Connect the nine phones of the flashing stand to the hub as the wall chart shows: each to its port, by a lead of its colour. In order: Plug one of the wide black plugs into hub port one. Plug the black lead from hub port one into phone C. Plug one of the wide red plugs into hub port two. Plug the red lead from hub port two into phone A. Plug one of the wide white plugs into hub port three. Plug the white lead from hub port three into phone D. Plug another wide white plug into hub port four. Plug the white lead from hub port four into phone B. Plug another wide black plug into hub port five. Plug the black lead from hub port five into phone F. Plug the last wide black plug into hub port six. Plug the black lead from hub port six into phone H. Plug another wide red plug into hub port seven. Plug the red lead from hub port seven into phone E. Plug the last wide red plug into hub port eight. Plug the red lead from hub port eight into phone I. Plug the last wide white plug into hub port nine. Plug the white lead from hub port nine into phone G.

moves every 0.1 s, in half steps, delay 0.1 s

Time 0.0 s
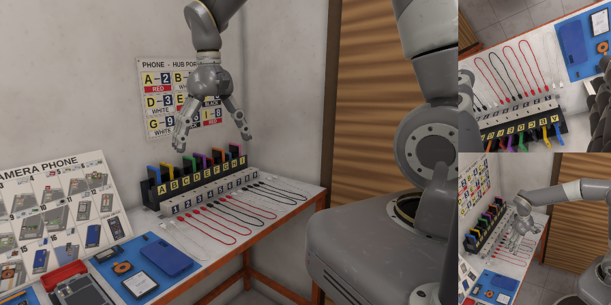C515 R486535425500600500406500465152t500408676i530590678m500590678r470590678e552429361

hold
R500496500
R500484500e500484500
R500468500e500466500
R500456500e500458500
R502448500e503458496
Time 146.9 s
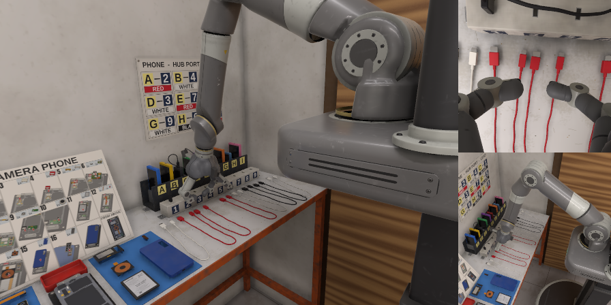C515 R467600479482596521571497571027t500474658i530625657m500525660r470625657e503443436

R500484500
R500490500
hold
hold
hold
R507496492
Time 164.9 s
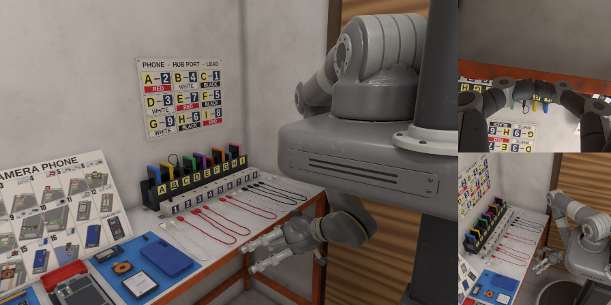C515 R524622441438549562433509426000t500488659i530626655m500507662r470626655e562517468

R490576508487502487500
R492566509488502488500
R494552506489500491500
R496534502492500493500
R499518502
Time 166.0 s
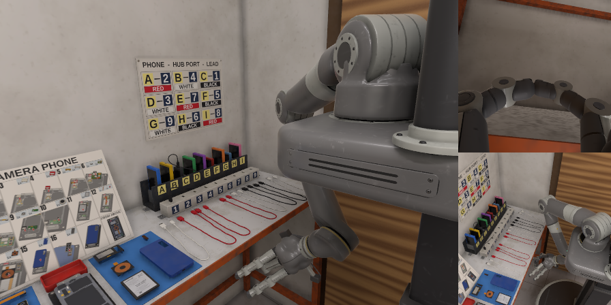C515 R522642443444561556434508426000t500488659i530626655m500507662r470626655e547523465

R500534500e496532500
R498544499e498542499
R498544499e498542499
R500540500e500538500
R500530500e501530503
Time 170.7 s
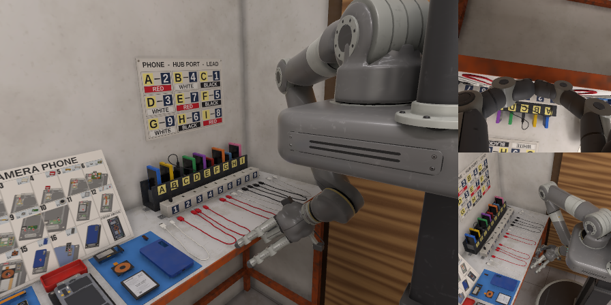C515 R523615442445562556434508426000t500488659i530626655m500507662r470626655e548500469

hold
hold
hold
hold
R500490500t500495499i500499501m500507498r500498502
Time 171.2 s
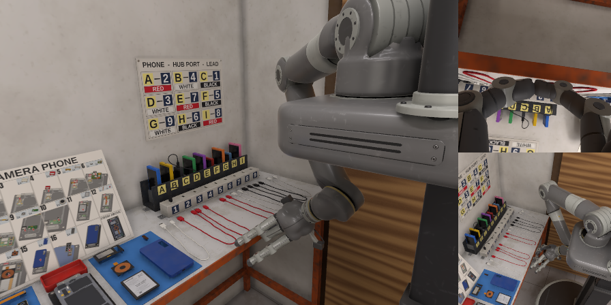C515 R522615442445562556434508426000t500488659i530626655m500507662r470626655e548499469

R500480500t500486499m500516498
R499470502497502501500t500485500i500499501m500517498
R497466501493506503500t500488500i500499501m500512499
R495468501490512505500
R495474501486516508500t500498499
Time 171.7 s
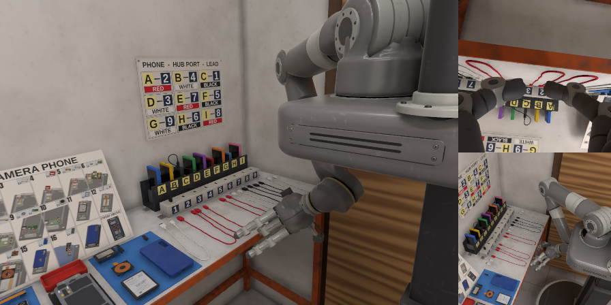C515 R522609442445563555432505427023t500476659i530625656m500523660r470624657e548493470

R493482503480522509500
R491490504478526510500
R490494505478526510500
R489494507479526511500
R489494507479526508500
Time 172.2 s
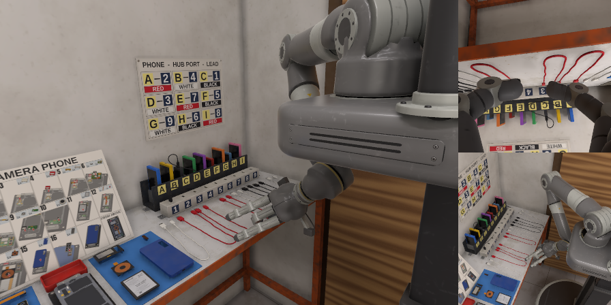C515 R520605443452568555418487444027t500474658i530625657m500524660r470624657e551484471

R489494510479528508500
R487494511480528509500
R487494511480528509500
R486494512480528509500e520470498
R486494512482530510500
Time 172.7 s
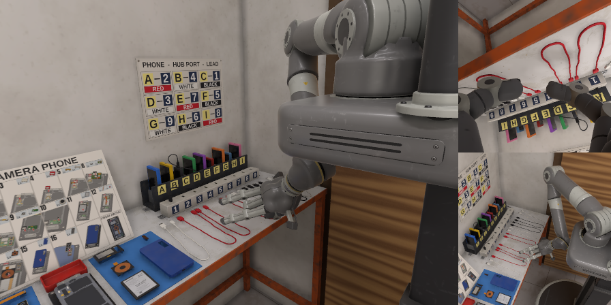C515 R517603446460575553409470473027t500474658i530625657m500524660r470624657e554475471

R486494512482530510500
R485494514483530509500
R484494516483530509500
R484496516483530509500
R484496516484530507500e511482497
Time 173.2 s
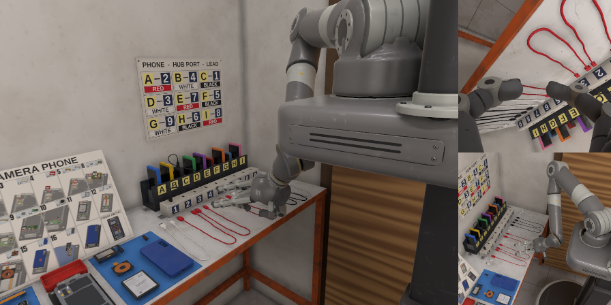C515 R513602450468580551409460506027t500474658i530625657m500524660r470624657e559468470

R482494517486532508500
R481494516486532508500
R480494518486532508500
R481494519488532509500e507488497
R481494519489532507500e508494498
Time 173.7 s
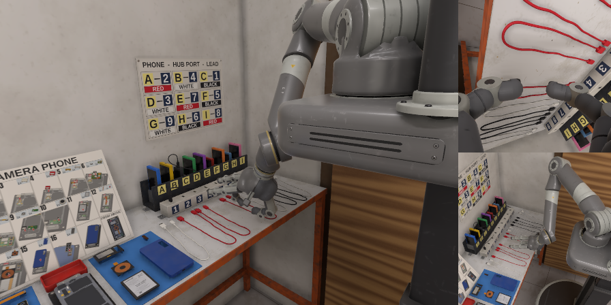C515 R508601454477585547419456540027t500474658i530625657m500524660r470624657e561464470

R480494521489532507500
R480494521489534507500
R480496521490534505500
R479496520490534505500e489494498
R478494522491534507500e494498499
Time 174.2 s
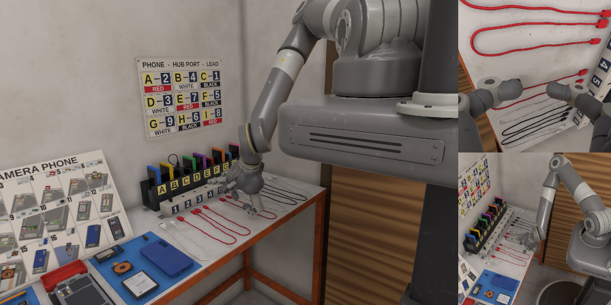C515 R503600460487589544441457568027t500474658i530625657m500524660r470624657e560461469

R477494523492534505500e493498500
R477494523492534505500e487496499
R477496523492534505500e482496499
R477496526494534506500e482498499
R477494526495534504500e482498499
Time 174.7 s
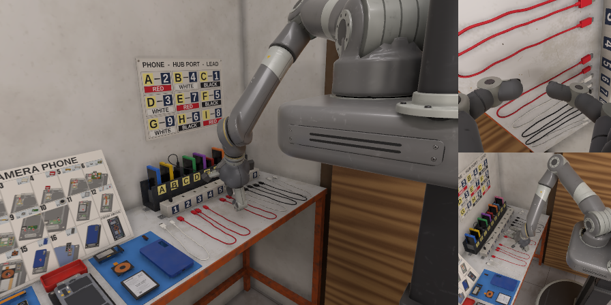C515 R496598466496592540470461587027t500474658i530625657m500524660r470624657e557460469

R475494527495534504500e478500498
R475494527495536504500e478500498
R476496528496536502500e479500499
R475496529498536503500e473504498
R475494529498536503500e473504498
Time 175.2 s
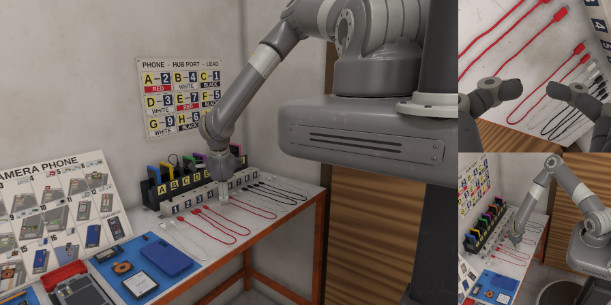C515 R490597474505594535503465594027t500474658i530625657m500524660r470624657e552460468

R474494528499534502500e473506498
R473496530499534502500e473508498
R472496532499536502500e467510497
R471494536502536501500e465508496
R469494535502534501500e465512496
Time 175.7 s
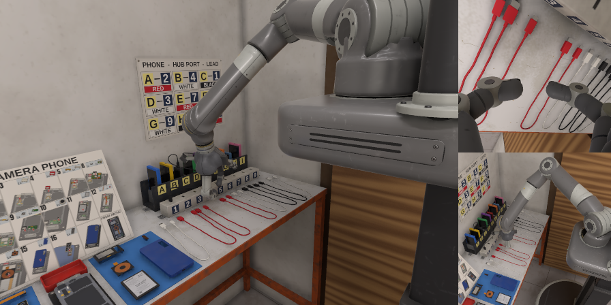C515 R483596482515594530537467587027t500474658i530625657m500524660r470624657e544462468

R469498535502534501500
R473500533502532501500
R484498519502518501500
R496498507
R500498500501500498500
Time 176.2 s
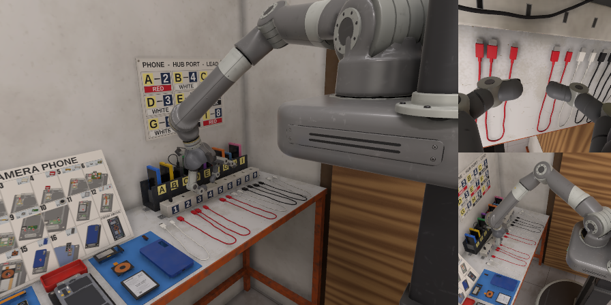C515 R476595491522594525560466572027t500474658i530625657m500524660r470624657e535466466

R500500500
hold
hold
hold
R494510510502508501500
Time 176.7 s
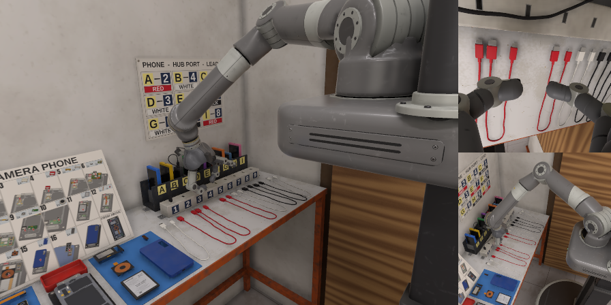C515 R476595491523594526560466572027t500474658i530625657m500524660r470624657e535466466

R487522518502516501500
R488532512500512500500
R494534506500506500500
R499526502
R500518500
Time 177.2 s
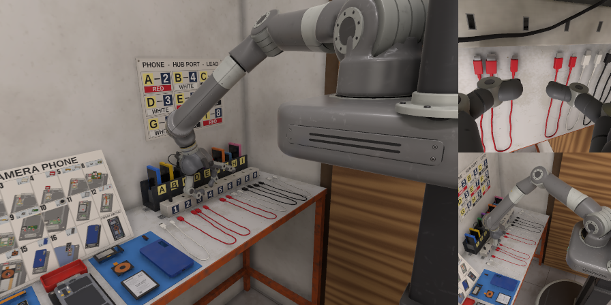C515 R474601494525594524566465567027t500474658i530625657m500524660r470624657e530472466

hold
R500502500
hold
hold
R500512500e505516503
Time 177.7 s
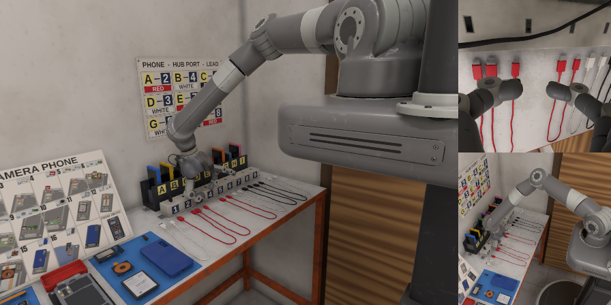C515 R474604494525594524566465566027t500474658i530625657m500524660r470624657e530473466

R502526501e501526503
R503530502
R502526501
R500520500
R500516500
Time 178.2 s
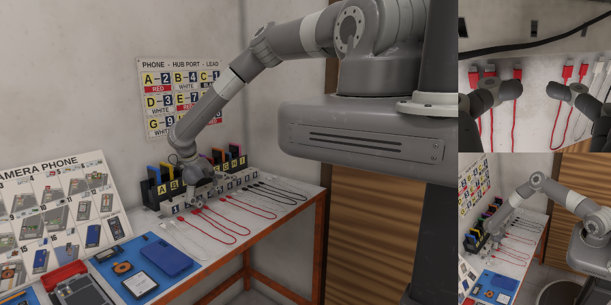C515 R474610494525594524566465566027t500474658i530625657m500524660r470624657e529479466

R500510500
hold
hold
R500500500
R500502500
hold
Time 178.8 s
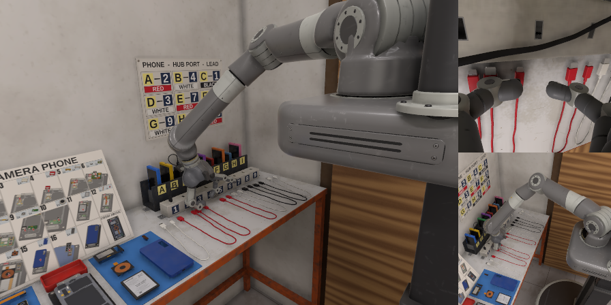C515 R474612494525594524566465566027t500474658i530625657m500524660r470624657e529480466

hold
hold
R500502500
hold
R500502500
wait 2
R508502495
R513502489
R518502485
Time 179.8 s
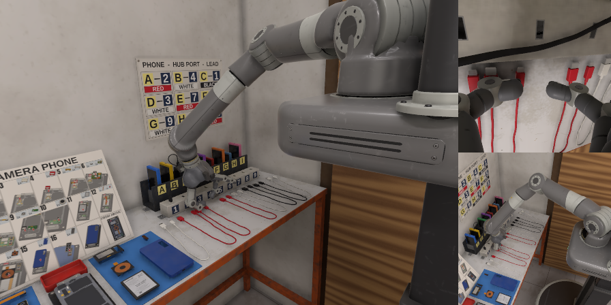C515 R474613494524594524566466567027t500474658i530625657m500524660r470624657e529480466

R521502480
R522502478t500499500
R523500481
R518498485e514494504
R514498488
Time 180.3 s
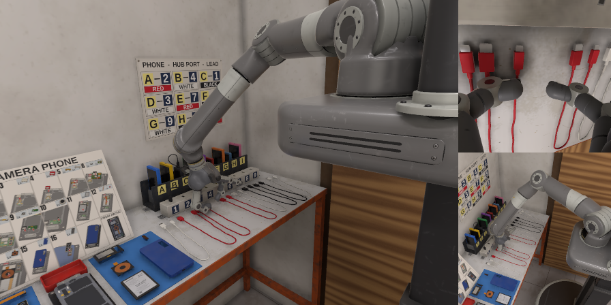C515 R480613489524594524566465566027t500474658i530625657m500524660r470624657e532477467

hold
hold
hold
R500488500t500496500m500504500
R500476500t500489502m500513504
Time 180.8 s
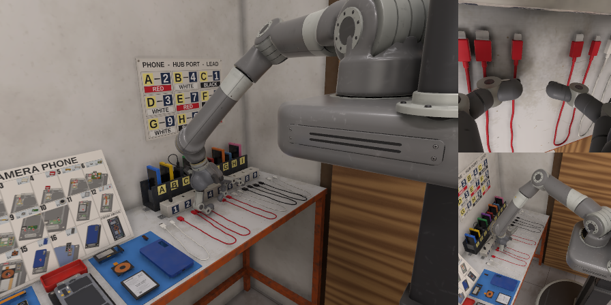C515 R482613487525594524566465566027t500473658i530625657m500524660r470624657e533477467

R500472500t500487505m500514506
R501474498
R500484500
hold
hold
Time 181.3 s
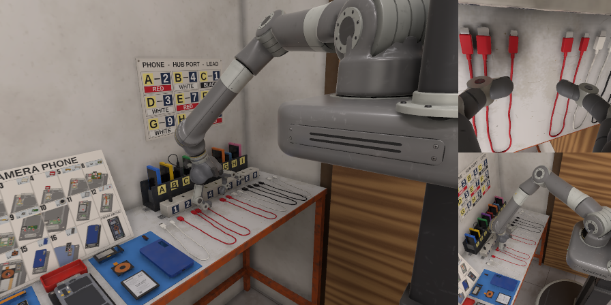C515 R482606487524594524566465566053t500461662i530625657m500538666r470624657e534471467

R496498502499500502500
R492494505498500503500
R486492508495500504500
R478488513491500507500
R472484516489500510500e524510507
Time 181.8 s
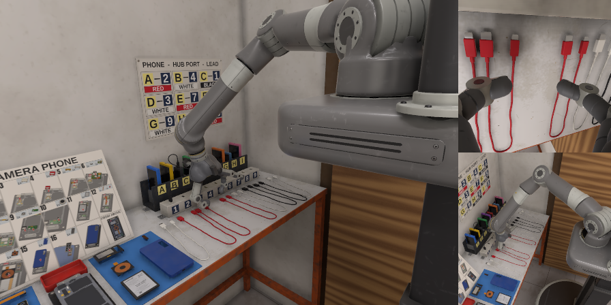C515 R480605488523595523567468567055t500460663i530625657m500538666r470624657e535471467

R470482519491500511500
R474484517492500509500
R476488513492500509500
R483492509494500506500
R491494507495500504500
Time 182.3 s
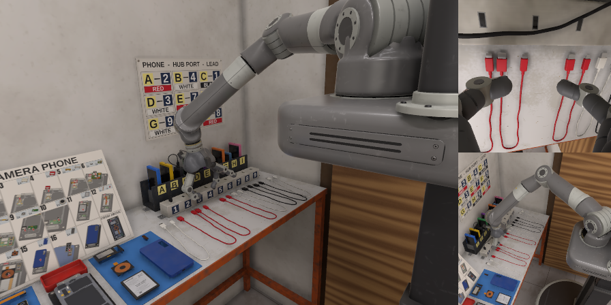C515 R472601492514598514569480569055t500460663i530625657m500538666r470624657e540473469

R496496502
hold
hold
hold
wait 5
R499514502
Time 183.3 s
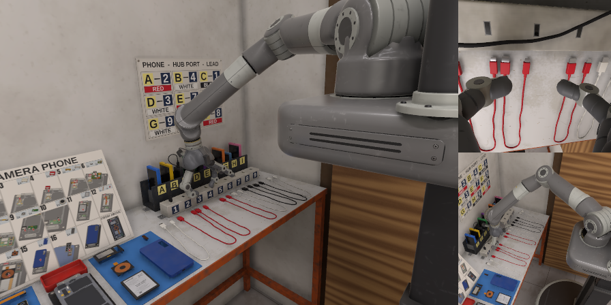C515 R471600493512599512569483570055t500460663i530625657m500538666r470624657e540474469

R499530502
R500538500
R502540501
R501536503
R500530500
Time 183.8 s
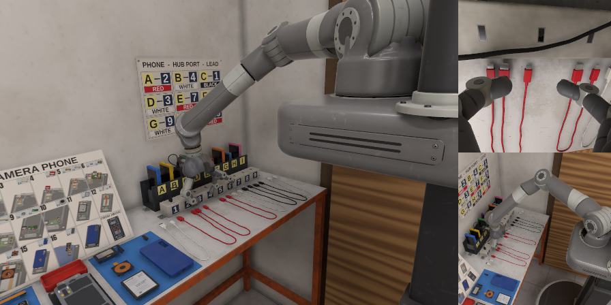C515 R471608494513598512570483570055t500460663i530625657m500538666r470624657e538479469

R500522500e499518502
R501516498e500516500
R501508498i500499501e501506503
Ri500499501e500504500
hold
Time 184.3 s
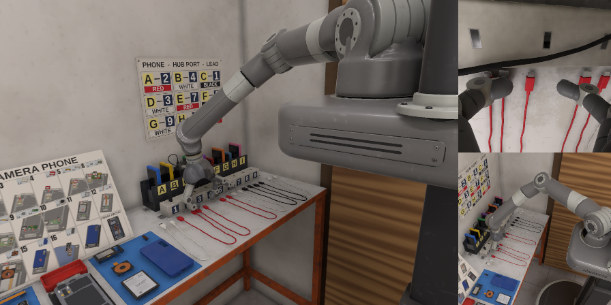C515 R471613493512599512570483570053t500461662i530626656m500538666r470624657e538483469

hold
R508506495t500497502
R512506488t500496502i500499501
R518506483t500496503
R522504478t500495503
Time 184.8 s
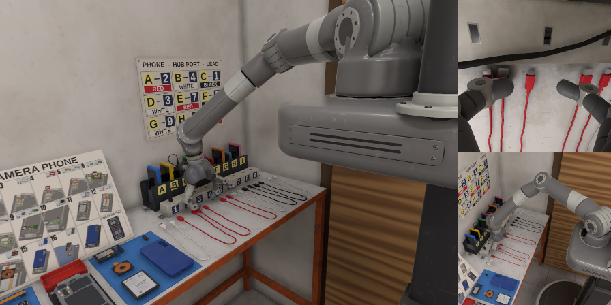C515 R471613492512599512570483570053t500462661i530625657m500538666r470624657e539483469

R523504477
R522506476
R518506478
R514504485
R507498492t500499501
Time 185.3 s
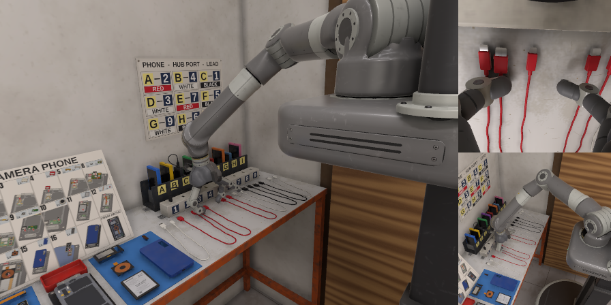C515 R477614487512599512570483570056t500459663i530625657m500538666r470624657e542480469

hold
hold
hold
R500496500t500510494m500492495
R500488500t500513493m500488494e506498501
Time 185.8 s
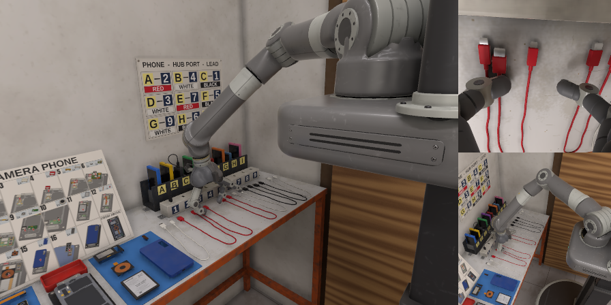C515 R478613486512599512570483570056t500458664i530625657m500538666r470624657e542479469

R500478500t500512494
R503472499m500492498
R508468495503504502500
R514468492505506503500t500502500
R522474490509508505500t500502501
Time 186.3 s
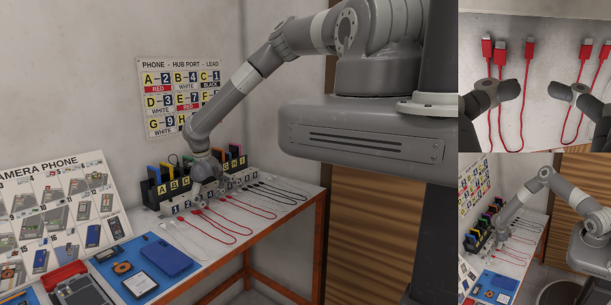C515 R478607485512598513571483569031t500471657i530625657m500525660r470624657e544474470

R528482489512512507500t500502501
R533492492515514507500e520472498
R533496496518516509500e522480499
R528498503517516510500e517482499
R523498512516516512500e519486500
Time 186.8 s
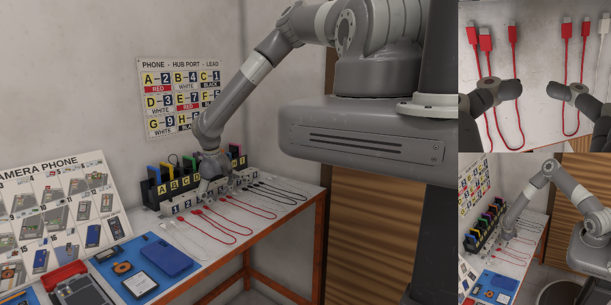C515 R486603483507597524579480557028t500473658i530625657m500524660r470624657e550465469

R517500518518516513500
R512498526518516513500
R510498534517516515500
R506498541517516515500
R501500549515516514500e525524505
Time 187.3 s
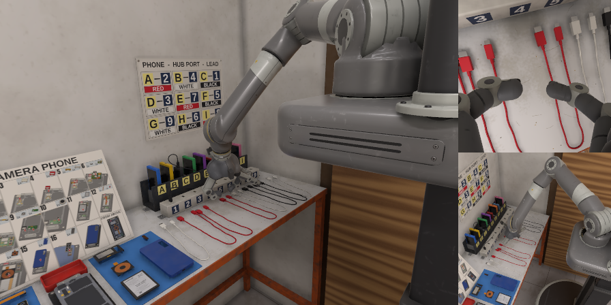C515 R490602490500592539590483541028t500473658i530625657m500524660r470624657e555464469

R495502555515514514500e520526505
R492510551513510513500e511530504
R492518540510508511500
R494524529508506507500
R497526517504504505500
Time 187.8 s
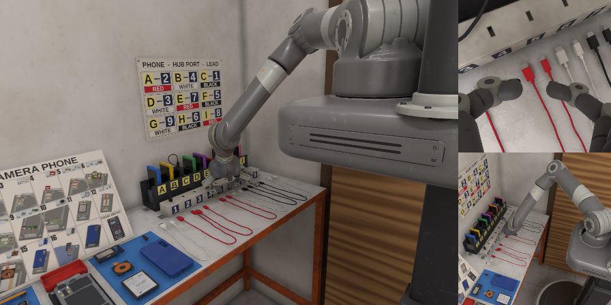C515 R489604504495586550596490528027t500473658i530625657m500524660r470624657e559471471

R498522508
R499514502502500501500
R501506498
R501502498
hold
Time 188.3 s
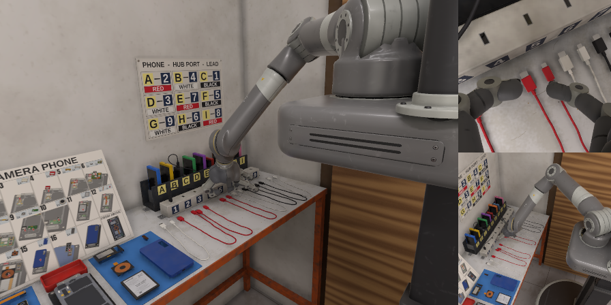C515 R489609506494585552596491526027t500473658i530625657m500524660r470624657e558476471

hold
R500506500
R500512500500498500500
R500518500
R500522500500498500500e502524501
R500524500
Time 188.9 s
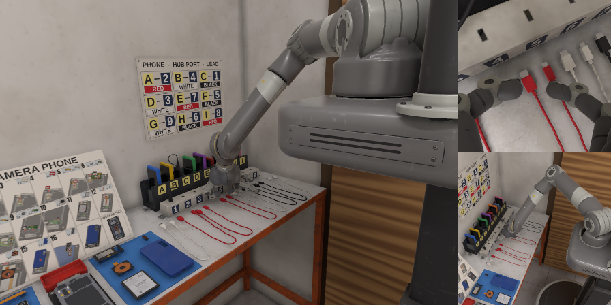C515 R489612506493585552596491527027t500473658i530625657m500524660r470624657e558478471

R500522500500498500500
R500514500
R500508500
R501506498
hold
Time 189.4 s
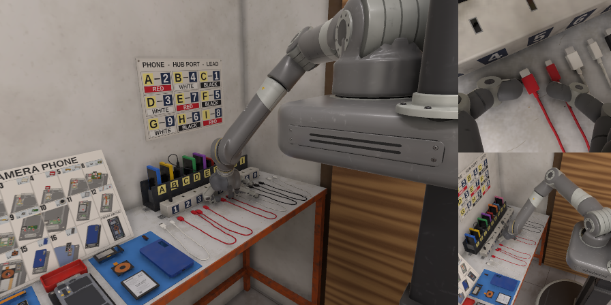C515 R489616506493585552596491528027t500474658i530625657m500524660r470625657e557482471

hold
Rt500504500m500495500
hold
Rm500495500
Rt500503501m500495500
Rt500503501m500495500
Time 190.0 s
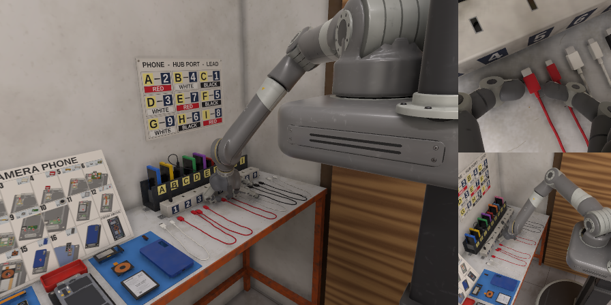C515 R488617506493585552596491528020t500477657i530625657m500520660r470625657e557482471

Rm500495500
Rt500499500m500499500
Rt500502499i500498501m500495498r500497502
Rt500503499i500497503m500495498r500495504
Rt500503499i500497503m500495498r500494505
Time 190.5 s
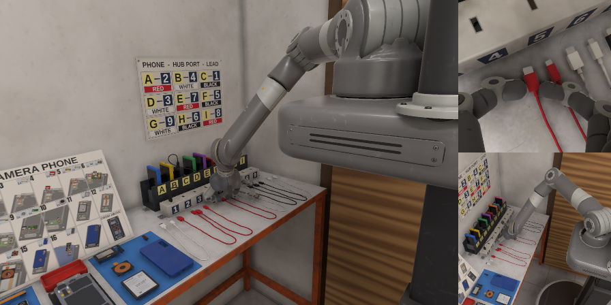C515 R489617506493585552596491528014t500478657i530624657m500516660r470625657e557482471

Ri500495504r500495504
Rt500503499i500497503m500496498r500495504
Rr500495505
Rt500503499i500505496m500496498r500503498
hold
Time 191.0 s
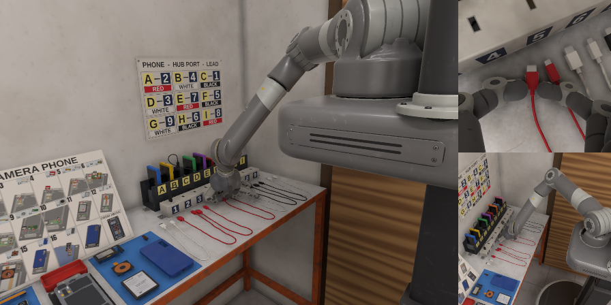C515 R489617506493585552596490528009t500480657i530617664m500513659r470623658e557482471

Ri500505496
Ri500504496m500495498r500502498
Ri500504496
Ri500505496
Ri500505496r500502498
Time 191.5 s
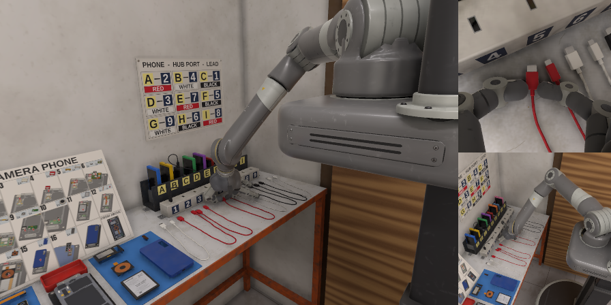C515 R489617506493585552596491528009t500480657i530621660m500513659r470626656e557482471

hold
hold
hold
R498496499
R498486499
R500476500
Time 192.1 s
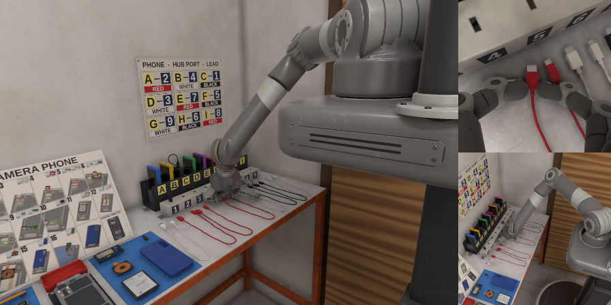C515 R489616506493585552596491528009t500480657i530624658m500513659r470627655e558482471

R502470501
R500464500e510474499
R500464500
R500478500
hold
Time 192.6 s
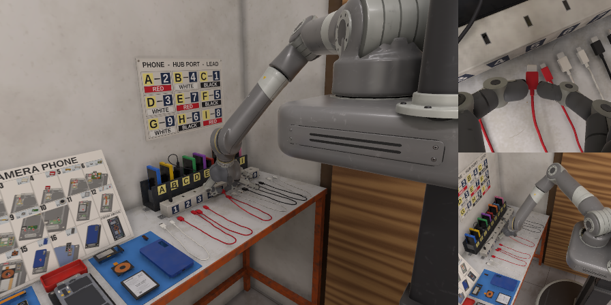C515 R489607506493585552596491528009t500480657i530624658m500513659r470627655e559475471

hold
hold
hold
R500490500
R500480500
R501466498
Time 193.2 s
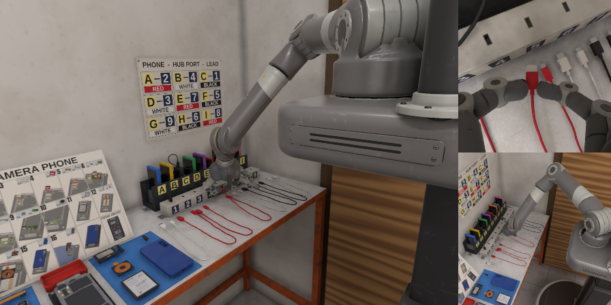C515 R489606506493585552596491528009t500480657i530624658m500513659r470627655e559474471

R503458495501496498500
R507458492500490496500e509458493
R510466487500486493500e513464494
R516478481500480488500e509468493
R519492476501474487500e508478495
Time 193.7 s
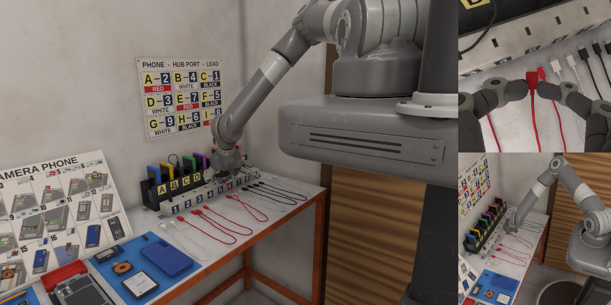C515 R490596504492585552593488534009t500480657i530624658m500513659r470627655e561464469

R518500474502472485500e507484497
R521502473500470484500
R520502475500470484500
R519502476502470485500
R517504475501470487500
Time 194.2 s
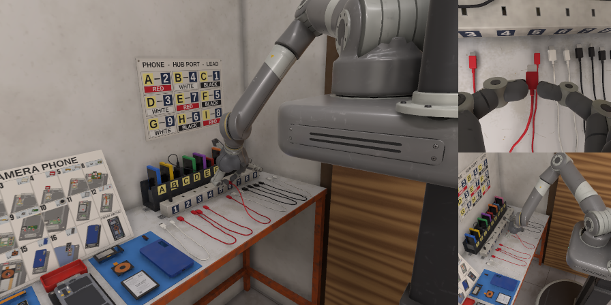C515 R495595497490586551577475558009t500480657i530624658m500513659r470627655e562458468

R518502478502470485500
R518502478502470485500e502488497
R517504480502470485500
R519504481502470485500
R516502481501470487500
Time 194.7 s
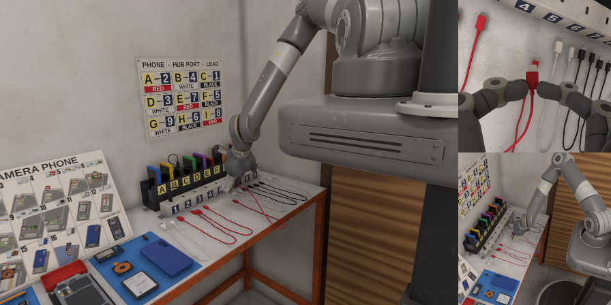C515 R500596491487586549552464577009t500480657i530624658m500513659r470627655e562454467

R516502481503470488500
R516502481504470486500
R518502483504470486500
R515502483504470486500e502490497
R516504481504468486500
